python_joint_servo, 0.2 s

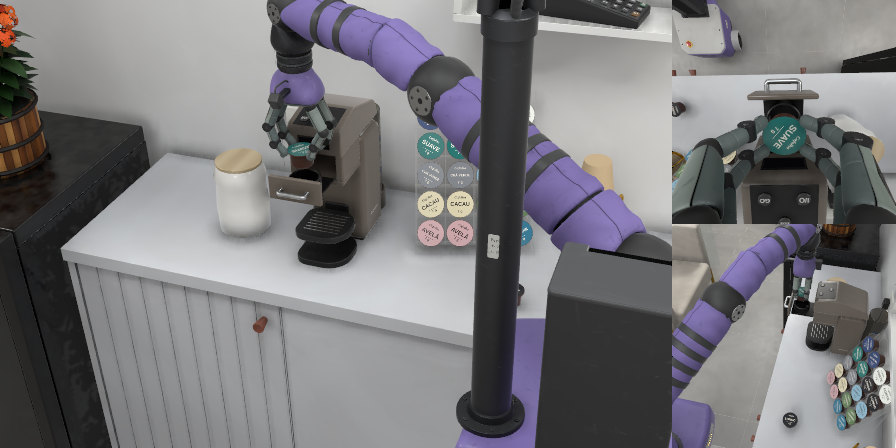R joints -63 60 2 29 -2 91 -26, 354 601 278, 0 0 -100, -1 100 0, 35, tips 19 -25 146, 18 25 146, -18 26 147, -18 -25 146. Torso joints 589. Camera -992 -57 1069, 77 34 -54, 38 -92 -5
arm.servo_j([-1.105, 1.049, 0.042, 0.501, -0.036, 1.592, -0.454])
arm.gripper.move(0.035)
arm.move_thumb(0.019, -0.025, 0.146)
arm.move_index(0.018, 0.025, 0.146)
arm.move_middle(-0.018, 0.026, 0.147)
arm.move_ring(-0.018, -0.025, 0.146)
torso.move(0.589)

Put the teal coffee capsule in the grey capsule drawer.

arm.servo_j([-1.100, 1.039, 0.042, 0.603, -0.036, 1.501, -0.447])
arm.gripper.move(0.020)
arm.move_thumb(0.018, -0.020, 0.145)
arm.move_index(0.018, 0.019, 0.145)
arm.move_middle(-0.018, 0.019, 0.144)
arm.move_ring(-0.018, -0.020, 0.145)
